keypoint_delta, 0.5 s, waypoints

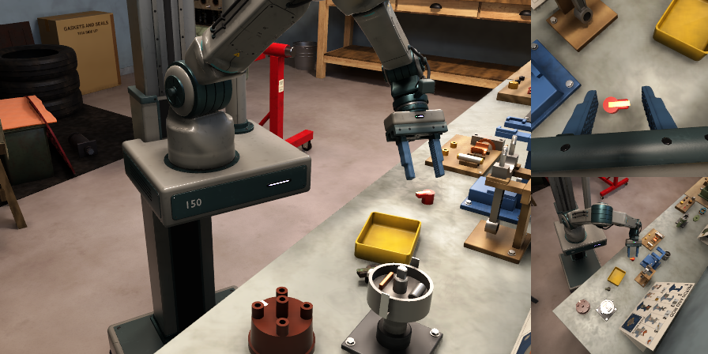R 312 423 928, 13 77 -62, -98 -1 -21, 51. Camera 490, 0 42 91, 100 0 0

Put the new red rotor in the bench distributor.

R508540500498501500498501501
